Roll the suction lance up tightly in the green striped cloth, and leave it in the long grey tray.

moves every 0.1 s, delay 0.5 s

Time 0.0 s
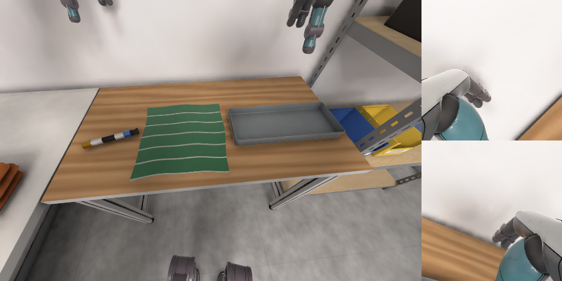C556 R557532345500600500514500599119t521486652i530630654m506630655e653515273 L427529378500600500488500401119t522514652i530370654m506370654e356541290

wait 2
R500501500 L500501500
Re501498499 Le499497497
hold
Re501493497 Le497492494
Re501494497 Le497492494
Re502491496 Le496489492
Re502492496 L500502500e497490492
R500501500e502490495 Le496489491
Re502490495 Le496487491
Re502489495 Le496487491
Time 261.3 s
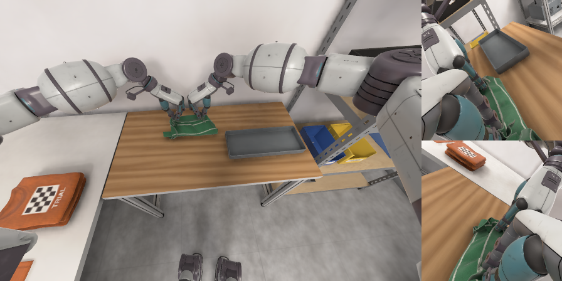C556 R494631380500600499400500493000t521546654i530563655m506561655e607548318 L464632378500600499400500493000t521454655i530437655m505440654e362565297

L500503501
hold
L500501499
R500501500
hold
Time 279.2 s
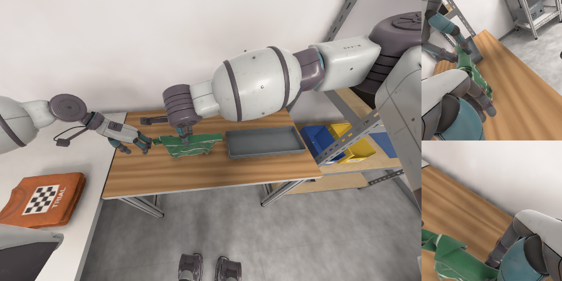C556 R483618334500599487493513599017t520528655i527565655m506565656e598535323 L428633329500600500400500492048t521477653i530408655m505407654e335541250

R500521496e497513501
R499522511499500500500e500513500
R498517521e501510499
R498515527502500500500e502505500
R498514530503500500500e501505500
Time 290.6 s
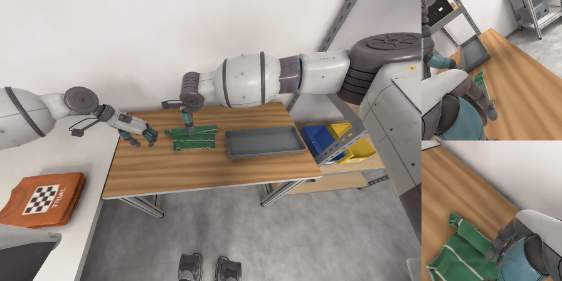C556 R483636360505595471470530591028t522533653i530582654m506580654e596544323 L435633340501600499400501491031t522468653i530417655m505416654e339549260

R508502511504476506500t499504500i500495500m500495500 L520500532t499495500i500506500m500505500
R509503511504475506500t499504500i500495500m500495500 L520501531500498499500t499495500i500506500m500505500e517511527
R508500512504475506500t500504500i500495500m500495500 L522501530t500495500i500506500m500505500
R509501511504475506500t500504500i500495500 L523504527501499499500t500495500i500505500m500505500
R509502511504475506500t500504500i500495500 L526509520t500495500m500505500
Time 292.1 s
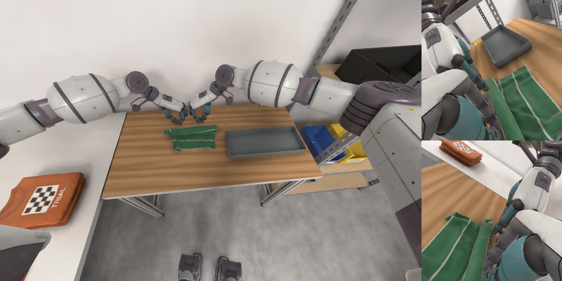C556 R494639378496600498400496494000t521549653i530565655m506564655e608565315 L466641375505600500401505488000t521450653i530436654m506436654e362571295

Rt502509497i500491497m500497499
Rt502514496i499488496m500496499 L500501500t501497499
hold
R500501500t502514495 L500501500
R500505499m501497498 L500504500
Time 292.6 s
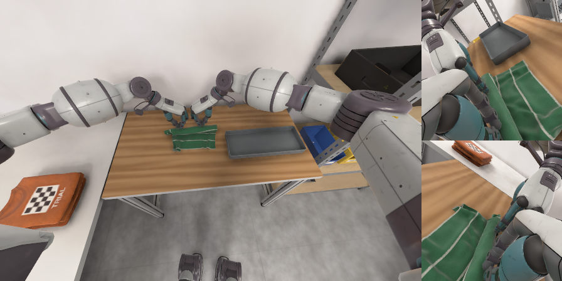C556 R495646378495600499401495488000t521550652i530564654m506562653e606569314 L466646375505600501401505488000t521451653i530436654m506436654e363573295

R500508499t503514495i500488495 L500508500
R500508500 L500508500i499504500
R500506500500499500500m500497499 L500505500t501493498i499508498m500502499
R501504499 L500503500t502487496i499512496m500504498
Ri498490496 Lt502485495i499512495
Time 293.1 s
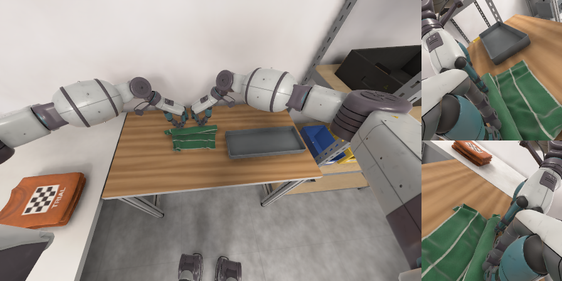C556 R495646378495600499401495488000t520551653i529563655m506560653e606569315 L466646376505600501401505488000t521450653i530435654m506436654e363573295

R501503496 L500502497
R501503492 L501501493
R501503490 L501501490
R501503489i500489496 L501501490
R501502489 L501501490
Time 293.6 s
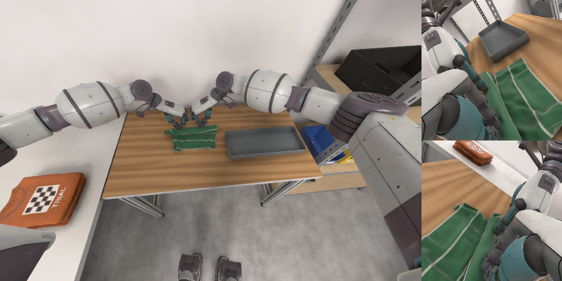C556 R494647379495600499401495487000t521551653i531562655m506560653e605571315 L466649376505600501401505488000t520450653i530437655m506438653e363574295

R501503489 L501501491
R501503490 L500501491
R501502490 L500502490
R501502489 L500502490
R501502489 L501501490
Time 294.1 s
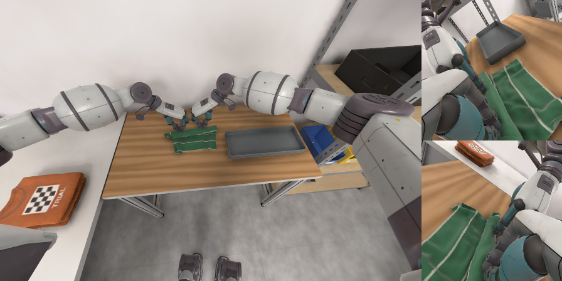C556 R495647375495600499401495487000t520551653i529562655m506560653e608571314 L466649372505600501401505488000t520449653i529438655m506438653e362574293

R501502489 L502501491
R501502490 L501502491
R501503490 L501502491
R500503490 L501501491
R500502493 L500501494
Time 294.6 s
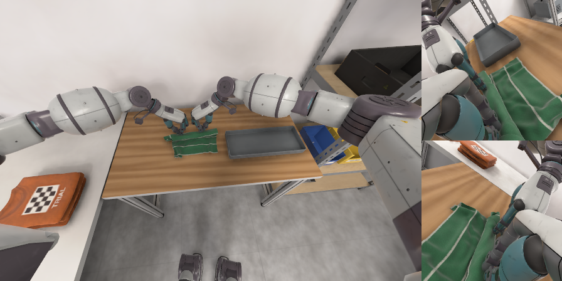C556 R495647370495600499401495488000t520551653i530562655m506560653e611571312 L466649367505600501401505488000t520449652i529437655m506438653e359574290

hold
hold
hold
hold
hold
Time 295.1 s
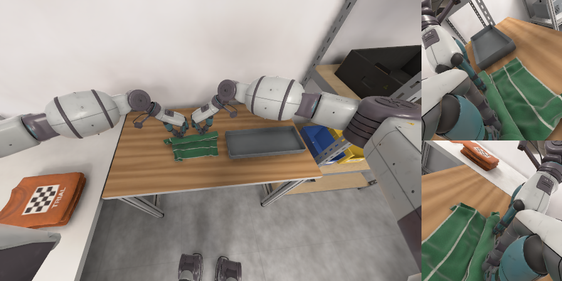C556 R496647365495600499401495487000t520551653i530562655m506560653e614571310 L467650362505600501401505488000t520449653i529437655m506438653e358573288

hold
hold
hold
hold
hold
hold
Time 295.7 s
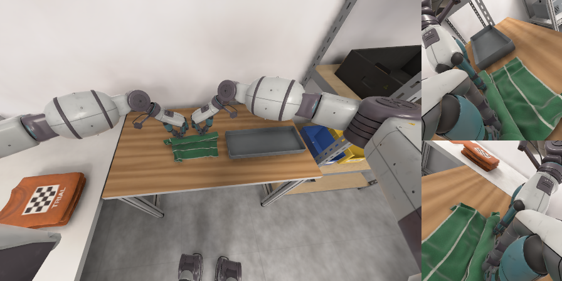C556 R496647365495600499401495487000t520551653i530562655m506560653e614571310 L467650362505600501401505488000t520449652i529437655m506438653e357573288

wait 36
R500495500t503512496i499491496m500498499 L500494501t503488496i500509496m500501499
R500487499t502501499i500503500m500508501 L500487500t502499499i500499500m500493501
R503479493500501500500t501484501i500517501m500517502 L501478493t502514501i500485501m500483502
R507478483500501499500t501478502i500522501m499530504e517483495 L501476483500501501500t501521502i500484500m500478503
R512486469500502498500t500479501m500520500e524483490 L502484470500502502500t501519501i500481500m500484500
R513497458500502498500t500489500i500512499m500516500e527488486 L504494458500502502500t500510500m500488500
R513505453500502498500m500511498e527493484 L505502452499503503500i500493500m500489500
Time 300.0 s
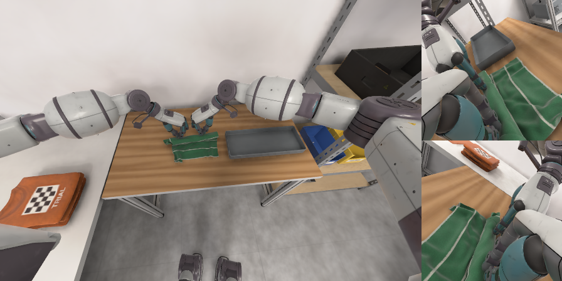C556 R496646365495600499401495487000t520551653i530563655m506560653e614571310 L467648362505600501401505488000t520449652i530437655m506438653e357573288

R513506456500502498500m500510499e524494484 L505502454499503503500m500489501
R511510465500501497500m500508500e518497487 L504506464
R508515474499501498500e510502491 L503512474499502501500m500494500
R504521484m500502501 L501519485
R502523494499500499500 L501521494m500498500
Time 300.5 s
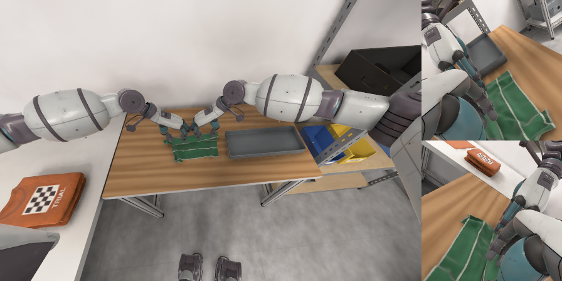C556 R501640352497600500400497491036t521529654i530586655m506585654e624564306 L467641349503600501401503489031t521469653i530416655m506419654e353568283

R500522498m500499500 L501520498m500500501
R500517499500500499500m500498500 L500516500m500501501
R500509499m500497500 L500509500m500502500
Rm500497500 Lm500503500
R500500500m500497500 Lm500503500
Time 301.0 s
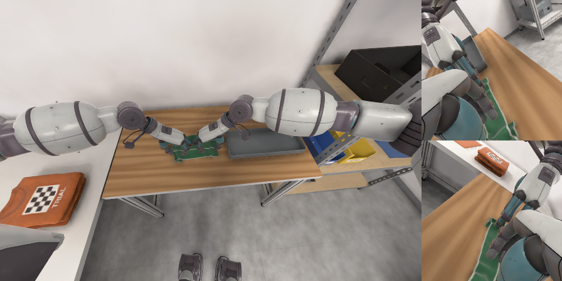C556 R506646338499600500400499493042t521528653i530588655m506593654e632564299 L468647335500600500400500492037t521470653i530414655m506410654e349567278

L500500500m500503500
hold
R500501500 L500501500
R500503500 L502502500
R500504500 L503504500
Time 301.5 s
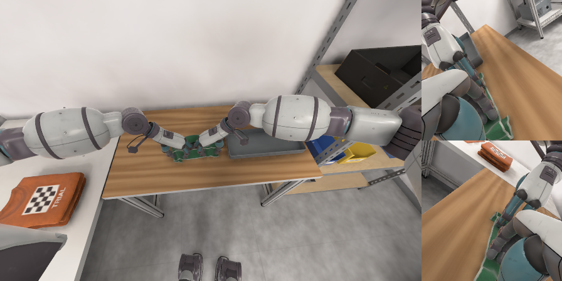C556 R506652338500600500400500493041t521528653i530588655m506590654e631568299 L468652335500600500400500492036t521470653i530414655m506412655e350569278

R500505500 L502505500
hold
R500504500
hold
Ri500501500
hold
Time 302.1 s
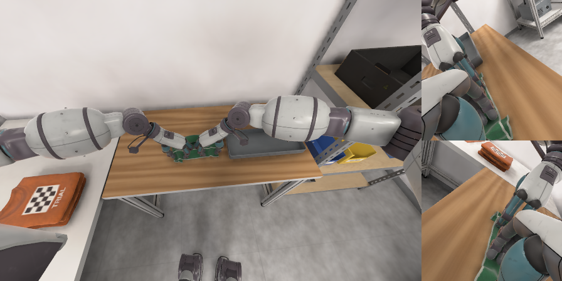C556 R506653338500600500400500493040t521528653i530588655m506588654e631568299 L469653335500600500400500492035t521470653i530414655m506414655e351570278

hold
Li501499500
Rt501502499i500499500m500499500 L500504500t500498500i500502500m500502500
R499504500t500506500i500496500m500495500 L501504500t500495500i500505500m500506500
R498504500t500505500 L502504501t500494500
R497504500i500496500m500495500 L503504501i500505500m500506500
R496504500t500505500i500496500m500495500 L504504501t500493500i500505500m500506500
R496504500i500496500m500495500 L504504501t500493500i500505500m500506500
R496504500t501505500i500496500m500495500 L504504501t500492499i500505500m500506500
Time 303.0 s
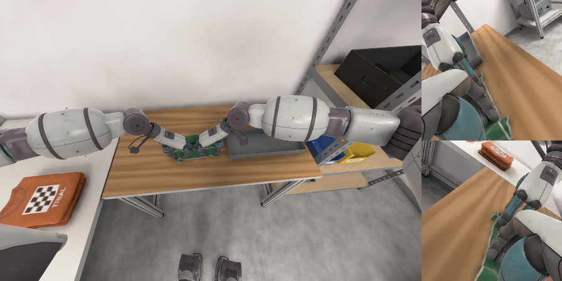C556 R506653338500600500400500493039t521528653i530588654m506588654e631568300 L469653335500600500400500492034t521470653i530416655m506415655e351570279

R496504500t501506500i500496500m500495500 L504504501t500490499i500506500m500506500
R496504500t501506500i500496500m500495500 L504503501t500490499i500506500m500506500
R496504500t501506499i500496500m500495500 L504503501i500506500m500506500
R496504500t500507499i500496500m500495500 L504504501t501493500i500506500m500506500
R496504500i500496500m500495500 L503504501t501493500i500506500m500506500
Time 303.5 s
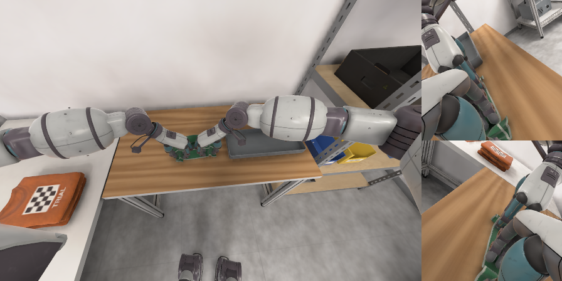C556 R504653338501600500400501493027t521533653i530581654m506579654e630569300 L471653335500600500400500492023t521468655i530423655m506425655e352571280

R496504500i500496500m500495500 L503504500t501491499i500506500m500506499
R496504500t501504500i500497500m500495500 L503504500t500489498i500507499
R496504500i500497501m500495500 Lt500489498
Rt501504500i500497501m500495500 Lt501489497i500505498
Rt500505500i500496500m500495500 Lt501483495i500508497m500505498
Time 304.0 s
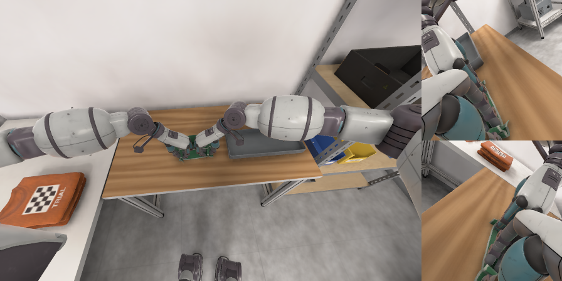C556 R502653338501600500400501493013t521540653i530574654m506572654e629569301 L473653335500600500400500492006t521460655i530432655m506434655e353572281

Rt500505500i500495500m500496500 Lt502477493i499512496m500507497
Rt500505500i500495500 Lt502477492m501508496
Rt500501500i500495500 L500503500t502477493i499513495
Rt500505499i500497499m500497499
Rt501512497i500493497m500495498 L499504501
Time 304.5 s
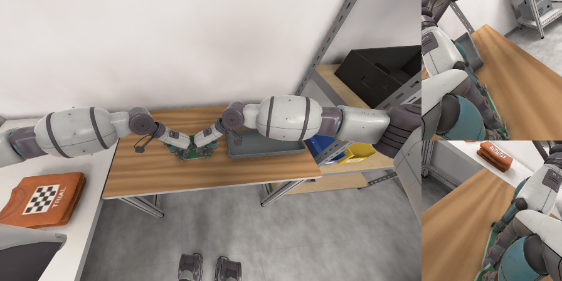C556 R501653338500600500400500493001t521544653i529567655m506564655e627569302 L474653335500600500400500492001t521458655i530437655m506437655e353573282

Rt502517495i500489496m500494497 Lm500506497
Rt502518494i499488495m501494496
Rm501494497
Rt501518494i499488495
hold
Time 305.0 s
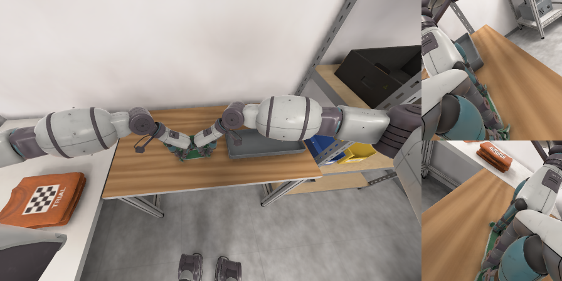C556 R500653338500600500400500493000t521545654i530565655m506562655e627569302 L474653335500600500400500492000t521458655i531438655m506438655e353573282

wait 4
R499497504 L497497504
R497490507 L495489507
R496485509 L494485509
R496486507 L495486507
R498491505 L497492504
hold
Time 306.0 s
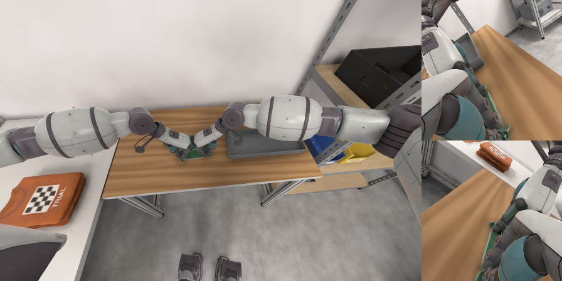C556 R500653338500600500400500493000t522547654i530565655m506561655e627570302 L474653335500600500400500492000t522458655i531438655m505439655e353573282

hold
hold
L500500500
L500500500
R500500500 L500499501
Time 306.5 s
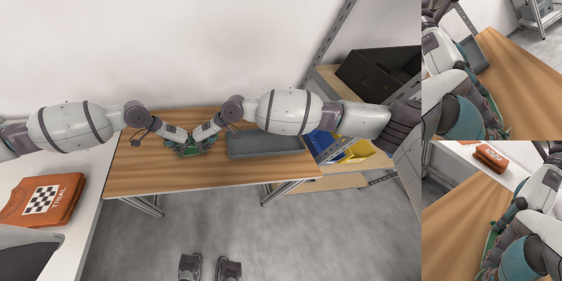C556 R499647341500600500400500493000t522547654i530565655m506561655e626567303 L472647338500600500400500492000t522457655i531438655m505439655e352570281

R498497506 L497497506
R496493513 L494493512
R494488520 L492488518
R495487523499500500500e489493510 L491486521
R495487526496500500500e486494512 L492487525497501500500
R496490529493500500500e481498513 L494490527493501500500
R497495531490500499500 L497495530489500500500
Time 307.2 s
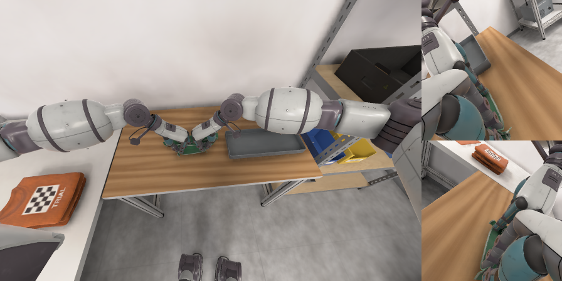C556 R498646343500600500400500493000t522547654i530565655m506561655e626567304 L471646340500600500400500492000t522457655i531438655m505439655e352570281

R498500532488500499500 L497500532488500500500
R498507531487500499500 L498508531487500500500
R498511530487500498500 L498510530487500500500e524511526
R498512524489500498500 L498511524489500500500e521508522
R498510518493500499500 L498509517493500500500
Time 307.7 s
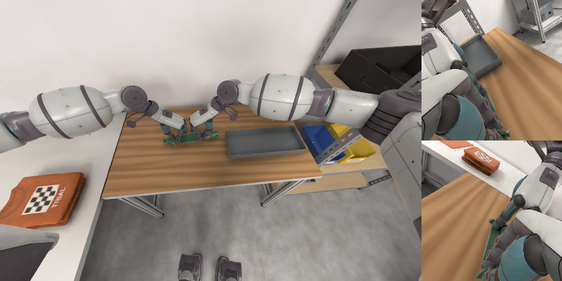C556 R496640355500600493400499493000t522547654i530565655m506561655e619565309 L467640351501600494400500493000t522457655i531438655m505439655e354569285

R499506509 L499506508497500500500
hold
hold
hold
R500501500
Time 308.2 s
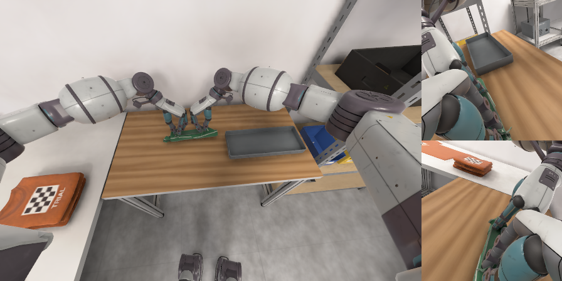C556 R495643368502596472400499493000t522547654i530565655m506561655e604570315 L466643364502596472400500493000t522457655i531438655m505439655e366575297

hold
R500501500499500500500
R500501501 L500501500
hold
hold
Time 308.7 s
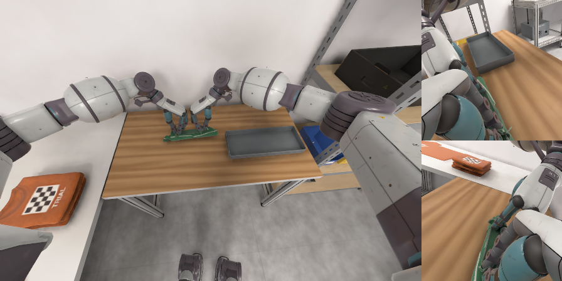C556 R495644369502596471400499493000t522547654i530565655m506561655e600571316 L466644366502596471400500493000t522457655i531438655m505439655e368576300

hold
R501502505498500499500 L498502506497500500500
R501503511495500499500 L498503512494500499500
R500505516493500499500e477501508 L497505517493499499500
R500506517493500499500 L497507518493500500500
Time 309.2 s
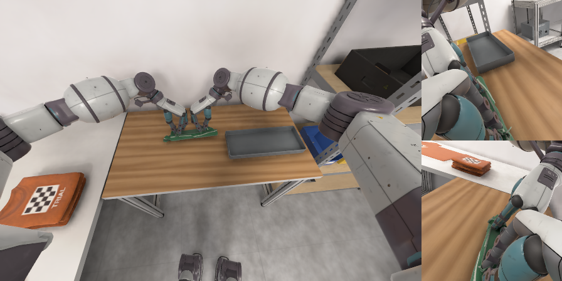C556 R495644370502595470400499493000t522547654i530565655m506561655e600572316 L466644366502596471400500493000t522457655i531438655m505439655e368576300

R501507515494500499500 L497508516493500500500
R501508512496500499500 L498508512494500500500
R501509509497500499500 L498509509496500500500
R501507508497499499500t501516494m500495497 L498508507498500500500i498511496
R502505505t501507497i499496498m500504499 L497506505499500500500t501487496i499499500m500497499
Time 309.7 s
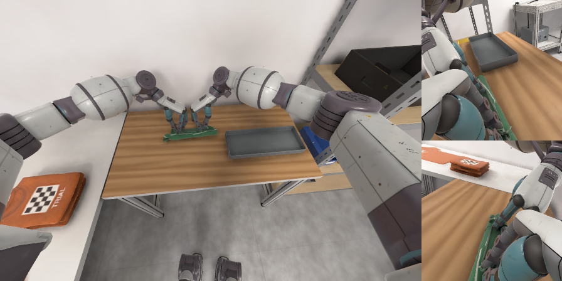C556 R495646373502593463400500493000t522547654i530566655m506561655e594572318 L466645370503593464400501492000t522457655i531438655m505439655e371577302

R504503503t500490500i500513500m500518501 L495503503t500506498i500484501m500486500
R506501502t500477500i500522500m500529500 L494501501t500520499i500475501m500474500
R507500502t500474501i500521500m500525501 L494500501t500524499i500474498m501477500
R506499503t500484500i500517499m500515499 L494500502t500516500m501484500
R505499504i500507499m500508499 L494500503i500492499m500489500
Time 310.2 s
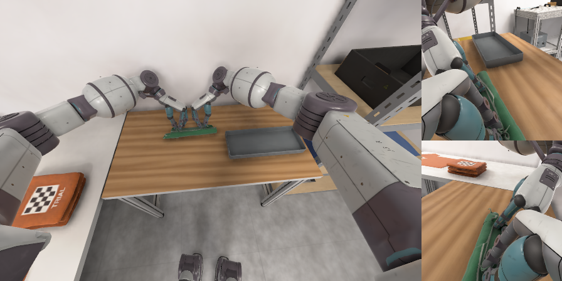C556 R495649379503590456400500492000t522547653i530566655m506561655e584575321 L465649375504590457400501492000t521457655i530437655m505439655e379581308

R506500505m500505499 L493500503t500501500i500499500m500492500
R507500505m500502500 L493500503m500496500e499495501
R507500504 L493500503t500499500m500501500
R505499503m500499500 L494499503m500502500
R503493503 L496496502
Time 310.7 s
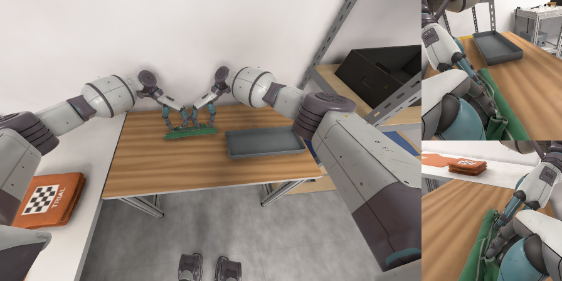C556 R498649380503590457400500492046t522524653i530591655m506590655e583575321 L462650376504590456400501492046t521476653i530408654m506411654e379581308

R500484503501501500500i500501500m501500500e507489502 L498489502
R498473502502505499500e519482501 L499479503
R496469498503511498500e531480498 L497474500501500501500
R492476493505520496500 L490473491504500501500
R488487488508528495500m499500500 L482476481507500501500
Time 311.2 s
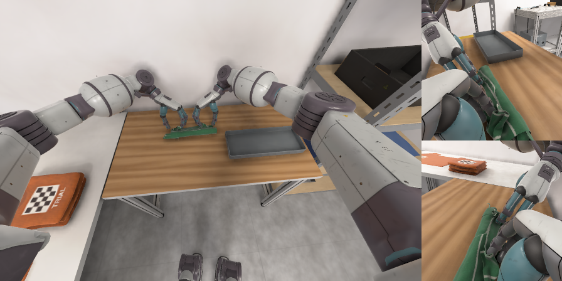C556 R501649382503590457400500492049t522523653i530592654m506593654e583575321 L458650378504590456400501492048t522476653i530408655m506407654e378580308

R485496484509531495500 L475482473509500500500
R484496483509531496500e539471490 L473488470510500500500
R485497485508528497500e525461496 L474493472509500500500
R487498487507524497500e513454501 L477495476508500500500
R489500488506522497500e505459503 L480496478506500500500
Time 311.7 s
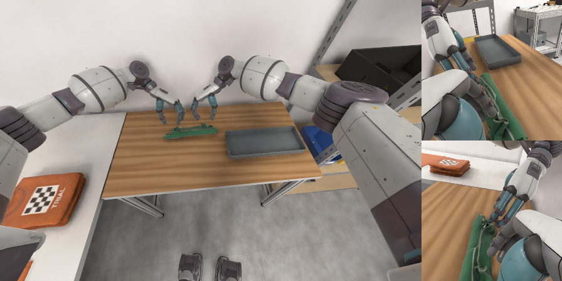C556 R498638381500592462401505512049t522523653i530593654m506593654e594567320 L455639376503592460400500492048t522476653i530408655m506408654e374575306

R490501489506521497500e502477502 L481496479506500500500
R489500488506520497500e503500499 L482495480506500500500
R489500488506520496500e503521496 L481494479507500500500
R488500487507524495500e498532497 L479494476508500501500
R485499487508528495500 L476493473509500501500
